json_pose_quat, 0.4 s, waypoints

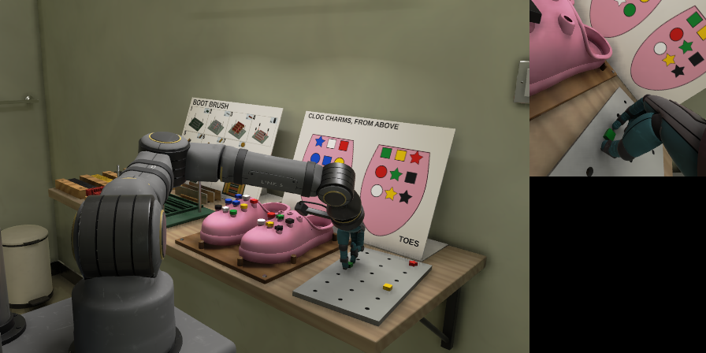R 563 -23 12, 0 0 -100, 99 13 0, 12, tips 13 22 105, 13 57 105, 5 36 62. Base. Camera -238 -530 420, 71 67 -24, 69 -72 3
{"arm": {"position": [0.563, -0.023, 0.012], "rotation": [0.000, -0.659, -0.752, 0.000], "gripper": 0.012, "thumb": [0.013, 0.022, 0.105], "index": [0.013, 0.057, 0.105], "middle": [0.005, 0.036, 0.062]}, "base": [0.000, 0.000, 0.000]}

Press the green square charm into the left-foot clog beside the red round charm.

{"arm": {"position": [0.563, -0.023, 0.011], "rotation": [0.001, -0.659, -0.752, 0.001], "gripper": 0.000, "thumb": [0.013, 0.030, 0.105], "index": [0.013, 0.049, 0.105], "middle": [0.005, 0.036, 0.061]}}
